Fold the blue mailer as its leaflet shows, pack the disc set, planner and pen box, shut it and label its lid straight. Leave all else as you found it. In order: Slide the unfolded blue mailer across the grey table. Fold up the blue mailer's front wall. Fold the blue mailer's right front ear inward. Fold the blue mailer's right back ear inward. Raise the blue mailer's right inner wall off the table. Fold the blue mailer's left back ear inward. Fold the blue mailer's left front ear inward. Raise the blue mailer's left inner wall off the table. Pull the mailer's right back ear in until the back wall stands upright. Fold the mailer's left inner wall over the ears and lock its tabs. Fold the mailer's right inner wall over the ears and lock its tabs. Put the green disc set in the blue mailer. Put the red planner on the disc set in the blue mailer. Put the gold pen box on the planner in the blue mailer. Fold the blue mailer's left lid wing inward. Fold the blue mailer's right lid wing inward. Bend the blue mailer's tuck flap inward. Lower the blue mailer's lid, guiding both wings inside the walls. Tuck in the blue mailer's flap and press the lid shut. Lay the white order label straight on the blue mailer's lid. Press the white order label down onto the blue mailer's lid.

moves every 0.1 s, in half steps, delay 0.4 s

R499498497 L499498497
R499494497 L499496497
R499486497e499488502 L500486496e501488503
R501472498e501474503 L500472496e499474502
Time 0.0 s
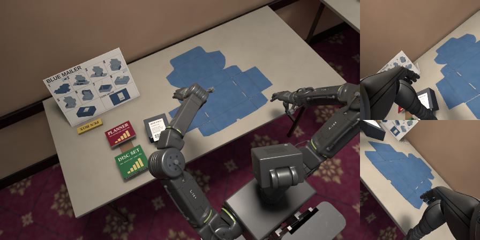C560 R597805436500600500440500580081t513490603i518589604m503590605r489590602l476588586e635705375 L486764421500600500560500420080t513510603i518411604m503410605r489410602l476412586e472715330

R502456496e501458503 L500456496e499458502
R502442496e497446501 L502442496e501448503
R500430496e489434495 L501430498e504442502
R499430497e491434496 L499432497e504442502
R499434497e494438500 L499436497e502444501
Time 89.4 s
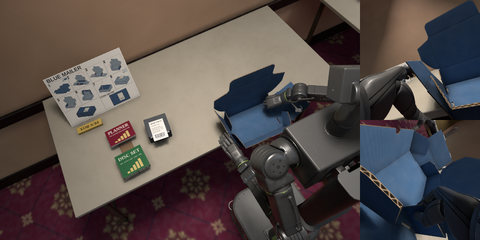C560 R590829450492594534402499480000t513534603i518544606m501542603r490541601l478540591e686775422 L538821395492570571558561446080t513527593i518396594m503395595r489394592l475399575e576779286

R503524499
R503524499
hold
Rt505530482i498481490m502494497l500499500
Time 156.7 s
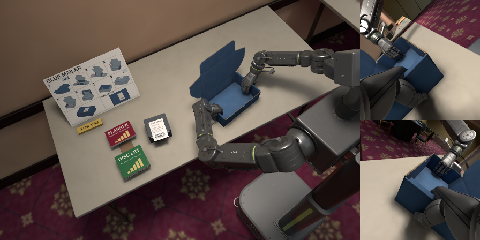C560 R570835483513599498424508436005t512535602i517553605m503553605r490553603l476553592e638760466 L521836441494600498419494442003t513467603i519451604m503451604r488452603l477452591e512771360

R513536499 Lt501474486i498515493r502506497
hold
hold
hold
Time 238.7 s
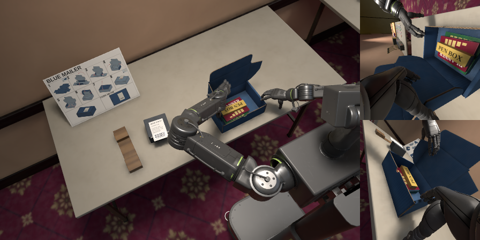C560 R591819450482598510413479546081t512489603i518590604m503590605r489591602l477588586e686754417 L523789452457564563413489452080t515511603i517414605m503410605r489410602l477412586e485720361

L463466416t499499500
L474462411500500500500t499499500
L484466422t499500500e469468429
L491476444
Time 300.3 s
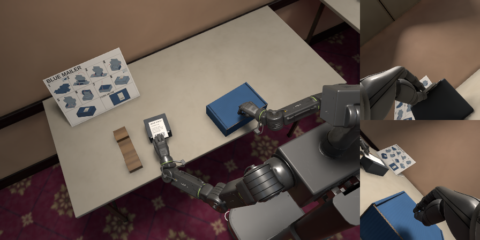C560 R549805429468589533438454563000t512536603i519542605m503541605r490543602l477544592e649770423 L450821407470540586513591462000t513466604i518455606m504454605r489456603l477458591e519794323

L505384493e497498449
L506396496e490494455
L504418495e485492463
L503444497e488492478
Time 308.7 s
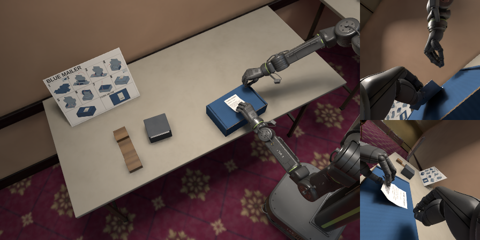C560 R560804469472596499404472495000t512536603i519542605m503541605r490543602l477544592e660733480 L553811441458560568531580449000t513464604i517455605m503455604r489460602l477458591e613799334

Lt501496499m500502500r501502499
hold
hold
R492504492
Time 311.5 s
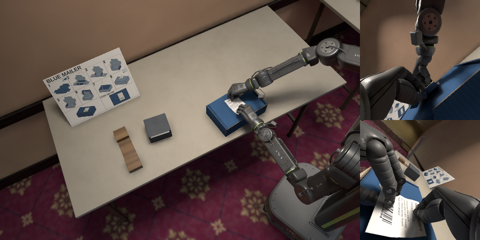C560 R542817457472596499404472496000t511543601i518540605m503541603r490543602l477544592e641745465 L553814440460564565534577445000t513466605i517455605m503455605r490460602l477458591e608799331

Rt499496500i498501500 Lt500510499i500493500m500494500r500491500l500492500
Ri500501500 Lt499510499l500493500
Rt500504498i499497499m500500501 Lt499508500r500493500l500493500
Rt503517492i498490496m500496499 Lm500499500
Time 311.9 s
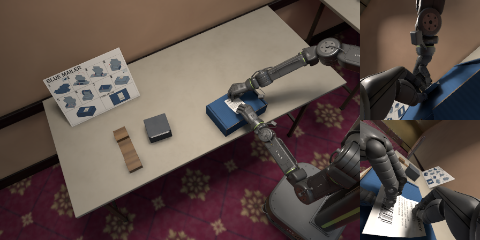C560 R542817457472596499404472496000t512540602i520540605m503540603r490543602l477544592e641745465 L553814440460564565534576445005t513469605i517452605m503451605r490456602l477453591e608799331

Rt505527484i497484492m501493497 L504496495t499501500
Rt505526484i496486492 Lt500497500
Rt504522486i496488493 L503496499
Ri498486492 L503496499
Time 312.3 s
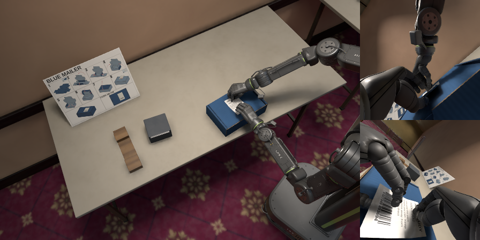C560 R542817457472596499404472496000t511540601i519540605m503540603r490543602l477544592e641745465 L553814440460564565534576445019t513478604i517446605m503447605r490447602l477445591e608799331

Rt506519488m501492497 L503494497
L504496495t500499500
Rt504512493i500491495m501494498 L509496489
Rt502505499i500495497m500496500 L513496479
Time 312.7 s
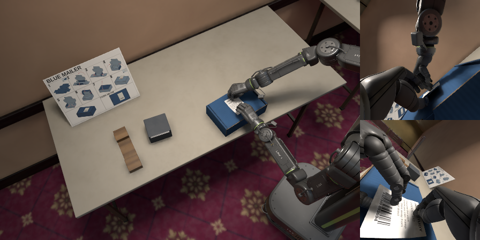C560 R542817457472596499404472496000t511548599i517536603m503540603r490543602l477544592e641745465 L553814440460564565534576445018t513477604i517446605m503446605r490445602l477443591e608798330

Rt501497503i502500499m500499501 L518496471
Rt500491506i502505500m500501502 L516492461e503498456
Ri500504500m500501502 L502478442e478490433
L482458423
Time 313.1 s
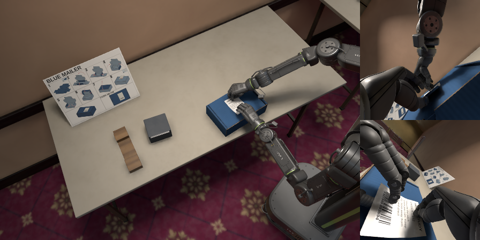C560 R542817457472596499404472496000t511547599i516536603m503540603r490543602l477544592e641745465 L554813439460564565534576445017t513476604i517446605m503446605r490445602l477443591e608798329

Rt498489503i501503501m500501502 L466444410
L457438409
Ri502502501 L463448426
Rt497490503 L472460447
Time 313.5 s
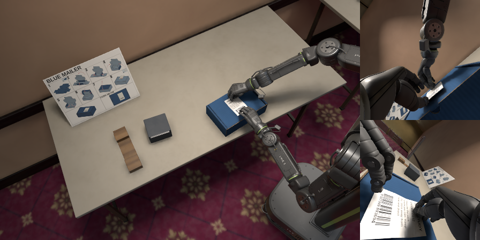C560 R542817457472596499404472496000t512546602i519540603m503540604r490543602l477544592e641745465 L556811432460564565534576445017t513476604i517446605m503446605r490445602l477443591e608798322

Rt497493502i501501501m500501502 L484476470
Ri501501501
hold
hold
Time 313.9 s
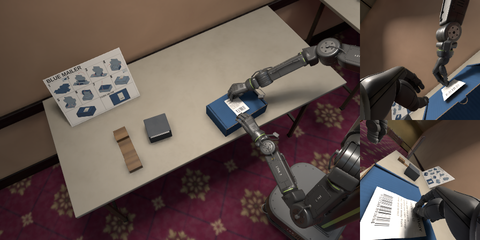C560 R542817457472596499404472496000t512545602i520540603m503540604r490543602l477544592e641745465 L550802418460565565534576445017t513476604i517446605m503446605r490445602l477443591e598792307

Rt496492502
Ri501502501
hold
Rt496493502
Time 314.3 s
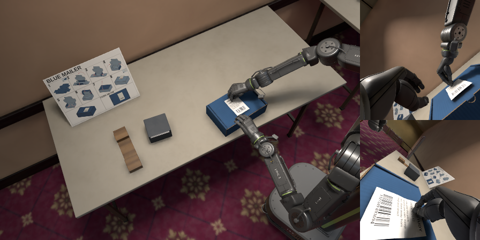C560 R542817457472596499404472496000t512545602i521540603m503540604r490543602l477544592e641745465 L548800415460564565534576445017t513476604i517446605m503446605r490445602l477443591e596790303

L501500503
L500502504
hold
Ri501502501
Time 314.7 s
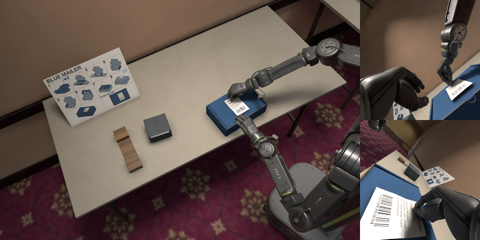C560 R542817457472596499404472496000t512545602i521540604m503540604r490543602l477544592e641745465 L548800415460564565534576445017t513476604i517446605m503446605r490445602l477443591e596790303

hold
hold
Rt495492501i501501500
hold
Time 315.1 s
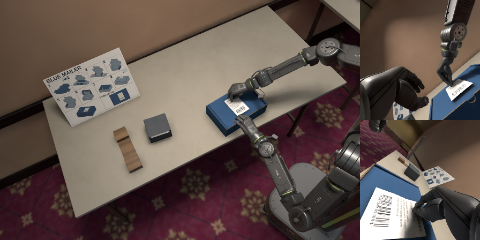C560 R542817457472596499404472496000t512545602i521540604m503540604r490543602l477544592e641745465 L548800416460564565534576445017t513476604i517446605m503446605r490445602l477443591e596790303

hold
Rt495493502
R506510500
R506504500
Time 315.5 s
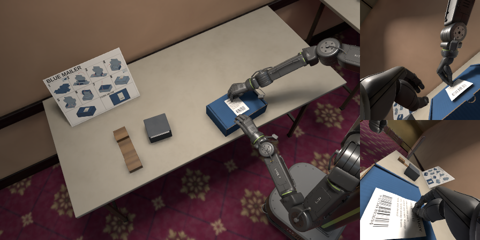C560 R542817457472596499404472496000t512544602i522540604m503540604r490543602l477544592e641745465 L548800416460564565534576445017t513476604i517446605m503446605r490445602l477443591e596790303

R512494492
R521482476
R529480462
R531488456
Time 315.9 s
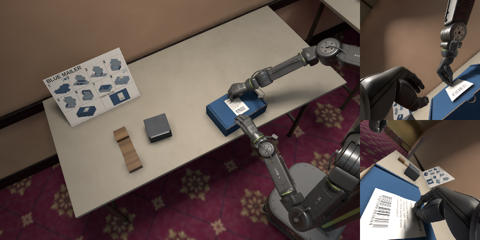C560 R542817457472596499404472496000t512544601i522540604m503540604r490543602l477544592e641745465 L548800416460564565534576445017t513476604i517446605m503446605r490445602l477443591e596790303

R526506463
R518522477
R509526489
R504520495
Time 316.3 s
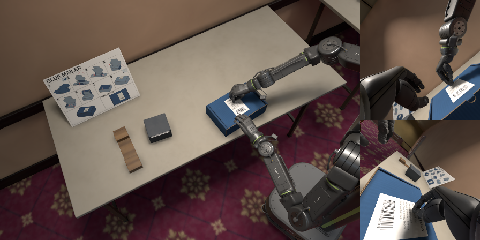C560 R545815454473596499404473496000t512543602i522540604m503540605r490543602l477544592e644746467 L548801416460565565534576445017t513476604i517446605m503446605r490445602l477443591e596790303

R506506496m499502501
R508490492
R516480476t496494502
R531478450m500501501e521504513
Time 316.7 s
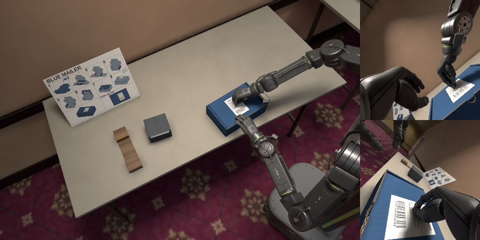C560 R547817450472596499404472496000t512543602i522540604m503539604r490543602l477544592e648751468 L548800416460564565534576445017t513476604i517446605m503446605r490445602l477443591e596790303

R539488442e527516509
R531508456i500501500
R517522479
R508528492
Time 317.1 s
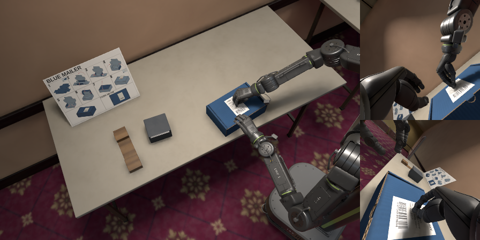C560 R549815447472596499404472496000t512543602i522541604m503540604r490543602l477544592e650752469 L548801416460565565534576445017t513476604i517446605m503446605r490445602l477443591e596790303

R502520496
R503506499
R503492499
R503472499
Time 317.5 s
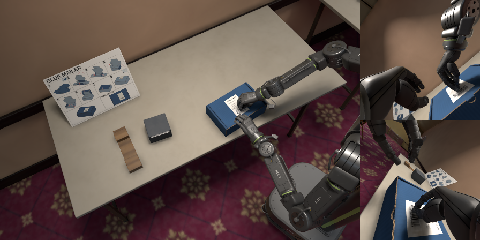C560 R552817442472596499404472496000t512543602i522541603m503540605r490543602l477544592e652754469 L548800416460564565534576445017t513476604i517446605m503446605r490445602l477443591e596790303

R503460499
R503456499
R503468499
R503482499
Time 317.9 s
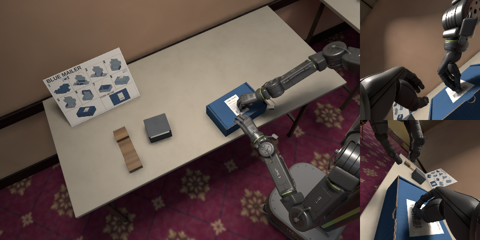C560 R552817442472596499404472496000t512543602i522541603m503540604r490543602l477544592e652755469 L548800416460565565534576445017t513476604i517446605m503446605r490445602l477443591e596790303

hold
hold
hold
L503498499
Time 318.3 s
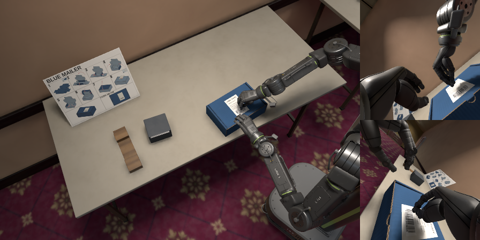C560 R552811441472596499404472496000t512543602i522541603m503540605r490543602l477544592e653752471 L548800416460564565534576445017t513476604i517446605m503446605r490445602l477443591e596790303

Ri499500500
R502498501
hold
R504498502
R504498502
hold
Rt496494501i501500500
hold
